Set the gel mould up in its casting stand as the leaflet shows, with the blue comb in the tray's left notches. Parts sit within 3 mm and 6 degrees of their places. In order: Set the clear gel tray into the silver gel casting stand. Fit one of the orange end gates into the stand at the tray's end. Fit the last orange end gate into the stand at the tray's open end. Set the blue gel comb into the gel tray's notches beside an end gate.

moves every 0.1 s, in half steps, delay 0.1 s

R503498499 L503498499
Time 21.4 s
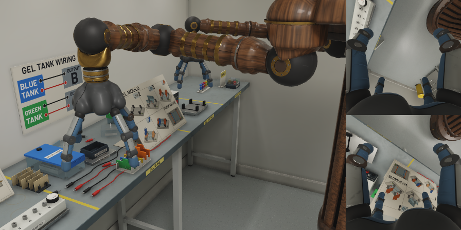C520 R520609676500600500437500422195t500390679i609500679m500609679r391500679e624548674 L452592446500600500563500578195t500610679i610500679m500390679r390500679e488537541

R503494499 L503496499
R501486498e492490498 L501486498e501492503
R502474496e492476498 L501474498e501478503
R503462497e492466498 L503464499e503466503
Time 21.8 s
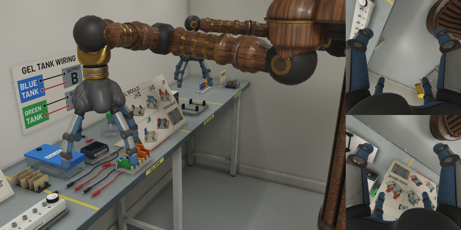C520 R519607676500600500437500422195t500390679i609500679m500609679r391500679e624547674 L452590446500600500563500578195t500610679i610500679m500390679r390500679e488536541

R503454497e492464498 L503456497e501464503
R503448499e490460498 L503448497e501460503
R501452498e490458498 L501450498e501458503
R501454498e490458498 L501456498e501458503
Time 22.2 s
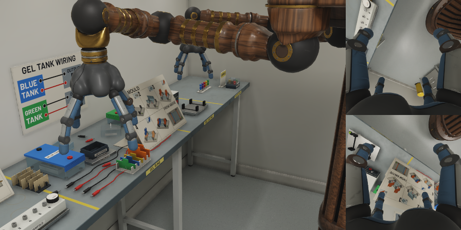C520 R520596676500600500437500422195t500390679i609500679m500609679r391500679e624538674 L452580446500600500563500578195t500610679i610500679m500390679r390500679e488527541

R501456498e492458498 L503458499e502460505
R503458499e492458498 L503458499e503462503
R503462499e492464498 L503462499e503468503
R503466499e492472498 L503466499e501474503
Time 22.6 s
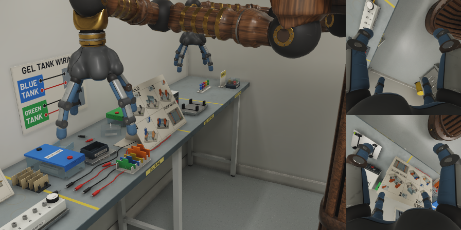C520 R520587676500600500437500422195t500390679i609500679m500609679r391500679e624528674 L452571446500600500563500578195t500610679i610500679m500390679r390500679e488517541

R503464499e492468498 L501464498e501468503
R501460498e492464498 L502462496e501464503
R502458496e490464498 L503460497e501464503
R503458497e492462498 L503458499e502462505
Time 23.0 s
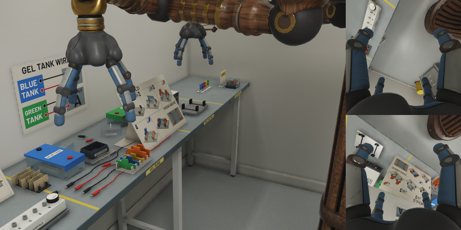C520 R519579676500600500437500422195t500390679i609500679m500609679r391500679e624521674 L452563446500600500563500578195t500610679i610500679m500390679r390500679e488509541

R503456499e492458498 L503456499e502460505
R503456499e490458498 L503456499e503462503
R502460496e490464498 L501462498e501468503
R501466498e492468498 L501468498e502468505
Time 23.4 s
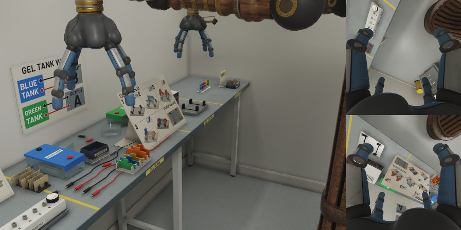C520 R520570676500600500437500422195t500390679i609500679m500609679r391500679e624511674 L452553446500600500563500578195t500610679i610500679m500390679r390500679e488499541

R503474499e492470498 L503474497e502472505
R503486497 L503484497e503484503
Le503498503
hold
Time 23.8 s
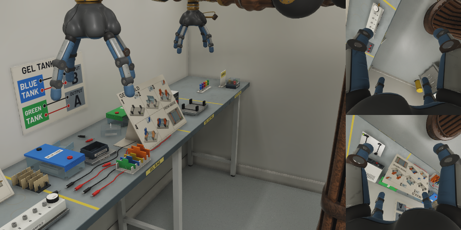C520 R520566676500600500437500422195t500390679i609500679m500609679r391500679e624505674 L452549446500600500563500578195t500610679i610500679m500390679r390500679e488493541

hold
R503496499
hold
B502501503
B507504513
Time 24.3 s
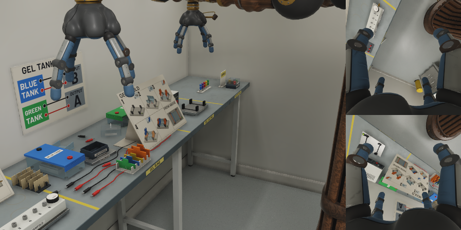C520 R520565676500600500437500422195t500390679i609500679m500609679r391500679e624505674 L452549446500600500563500578195t500610679i610500679m500390679r390500679e488493541

B515508527
L493504497 B523511540
B529515550
B532518557
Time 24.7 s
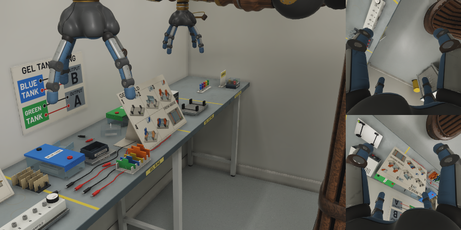C520 R502565669499600500443499418195t500390679i609500679m500609679r391500679e604505674 L452548434500600500557501582195t500610679i610500679m500390679r390500679e479494531

B534519562
B535519563
B533518560
B529516554
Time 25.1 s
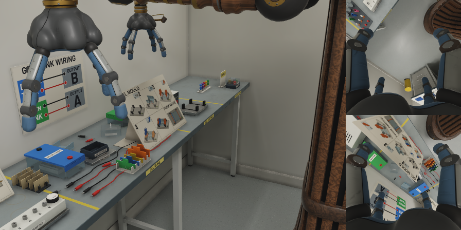C520 R454566644500600500460500408195t500390679i609500679m500609679r391500679e556505669 L449549404501600500540500592195t500610679i610500679m500390679r390500679e460493505

B525514546
B519510535
B512506522
B505502510
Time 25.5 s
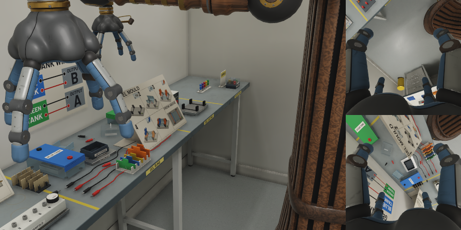C520 R424565619501600500473501404195t500390679i609500679m500609679r391500679e521505659 L453549380500600500527500596195t500610679i610500679m500390679r390500679e449493483

B505500508
B510500516
B518501528
B525501538
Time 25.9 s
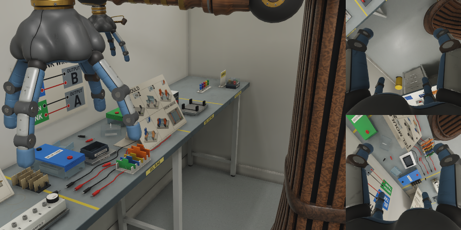C520 R418565613500600500477500403195t500390679i609500679m500609679r391500679e512505657 L457548376500600500523500597195t500610679i610500679m500390679r390500679e447493478

B531502546
B535503552
B537503555
B536503555
